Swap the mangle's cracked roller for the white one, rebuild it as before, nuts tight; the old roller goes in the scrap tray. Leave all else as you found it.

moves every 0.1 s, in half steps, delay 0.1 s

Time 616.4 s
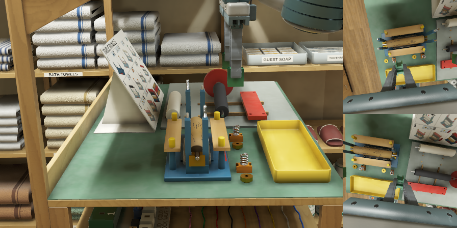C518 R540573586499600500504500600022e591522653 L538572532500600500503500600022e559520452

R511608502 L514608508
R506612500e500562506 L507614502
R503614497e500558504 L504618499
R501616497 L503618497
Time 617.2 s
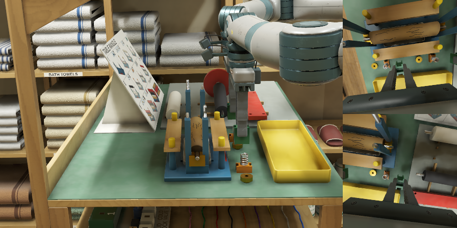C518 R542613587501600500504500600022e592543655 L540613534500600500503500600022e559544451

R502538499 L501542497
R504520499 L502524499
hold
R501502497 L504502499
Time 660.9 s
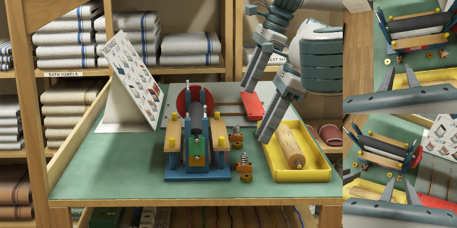C518 R550592570459591501497497600034e590535653 L550606519458591501504500600035e563540435

R512578504
R507550502
R504524499
R502508499
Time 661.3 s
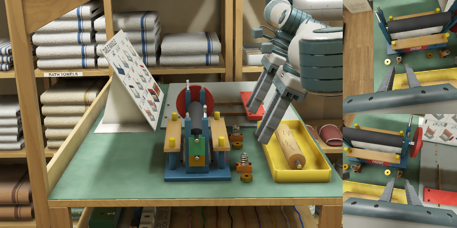C518 R552605571457590502504500600034e591543654 L549606519458591501504500600035e563540435

hold
hold
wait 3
R501498497
R500498496
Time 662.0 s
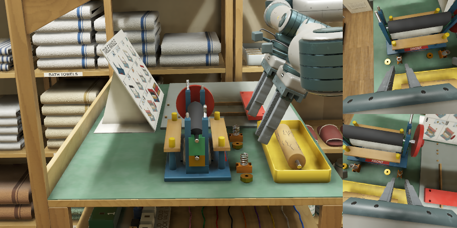C518 R552606571457590502504500600034e591543654 L550606519458591501504500600035e563540435

hold
hold
hold
R500506500 L500506500
R496514500e500504500 L496514500
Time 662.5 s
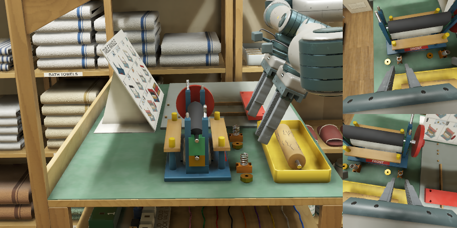C518 R552606571457590502504500600034e591543653 L550606519458591501504500600035e563540435

R487530500 L487530500
R479542501 L478544499501500502500
R475556503 L474558499
R473560502 L472562500
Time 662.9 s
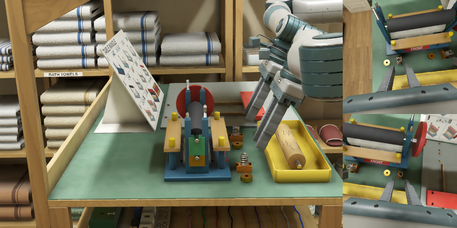C518 R549612571458591502504500600034e591547653 L547612519458591501504500600035e563545434

R477554502 L477554500e504528499
R483542500500498500500 L481542501
R489528500 L487526500
R494516500 L494516500
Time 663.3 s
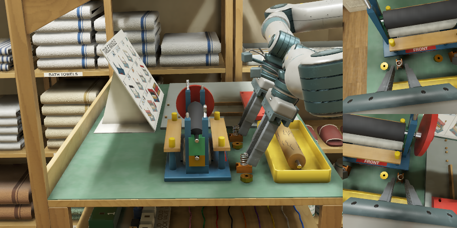C518 R545621571458591502504500600034e591552652 L542621519458591501504500600035e564550434

hold
hold
R502498499
R502498499500500500466 L502498499500502500465
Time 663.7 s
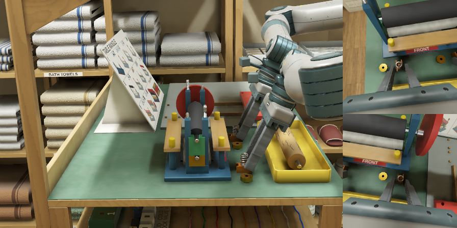C518 R544623571458591502503500600034e592553652 L542623519457590502504500600035e564550434

hold
hold
hold
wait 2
R502482499 L502482499
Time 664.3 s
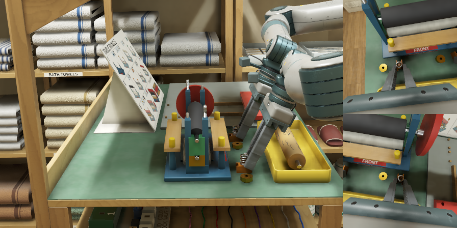C518 R544623571458591502503500600021e592553652 L542623519458591502504500600022e564550434

R502462499e496476500 L502462499
R502428499e494456502 L502428499
R502404499e493438503 L502402499
R502386499e493426505 L502384499
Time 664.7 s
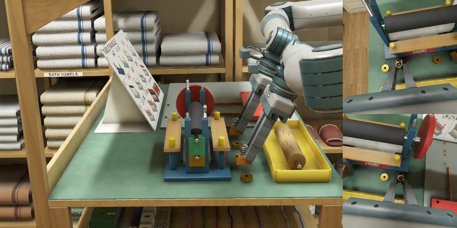C518 R544613571458591501503500600021e591546653 L541613519457590502505500600022e563544433

R502380499 L502380499
R502378499 L502378499
R502378499 L502378499e501422504
R500382500 L500382500e503422503
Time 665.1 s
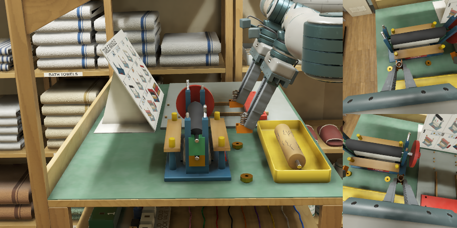C518 R544592571458591501503500600021e590533653 L542591519458591502505500600022e563531433

R494388500 L493388498e506426500
R475406501 L474406493
R454426502 L452426486
R425452504 L424454479
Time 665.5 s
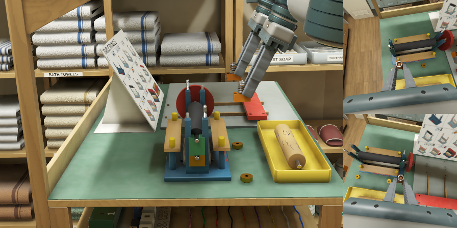C518 R540574572458591502503500600021e590522652 L538574518458591502505500600022e565519432

R404472506 L403476474
R390488509 L391490470
R390500509 L390500468
R417518507 L418514475
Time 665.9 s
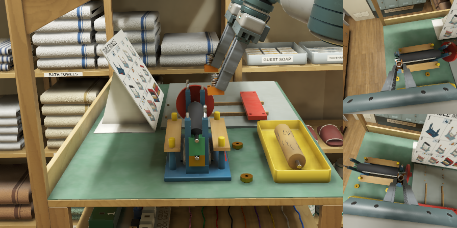C518 R521571573459591501503500600021e587522647 L519571513459591502504500600022e565520430

R453534505e488520485 L449532485
R482546503 L481546494
R496550501 L496552500e497528499
R501548502 L500546500
